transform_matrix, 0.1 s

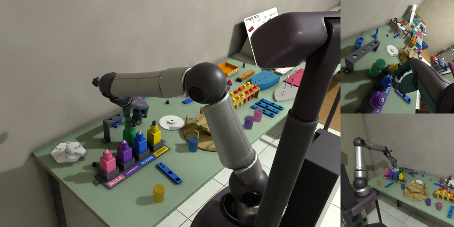R 542 11 176, 1 0 -100, 7 -100 0, 7, tips 15 34 125, 24 55 126, 6 56 125, -10 42 58, -22 41 52. Base. Camera -188 667 880, 54 -63 -56, -74 -67 5
matrix: 0.998 0.069 0.009 0.542 0.069 -0.998 0.000 0.011 0.009 0.001 -1.000 0.176; gripper: 0.007; thumb: 0.015 0.034 0.125; index: 0.024 0.055 0.126; middle: 0.006 0.056 0.125; ring: -0.010 0.042 0.058; little: -0.022 0.041 0.052
base: 0.000 0.000 0.000

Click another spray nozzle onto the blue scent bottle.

matrix: 0.991 -0.136 -0.002 0.533 -0.136 -0.991 -0.003 -0.008 -0.001 0.003 -1.000 0.166; gripper: 0.000; thumb: 0.016 0.042 0.122; index: 0.023 0.051 0.124; middle: 0.006 0.053 0.124; ring: -0.010 0.042 0.057; little: -0.021 0.041 0.052
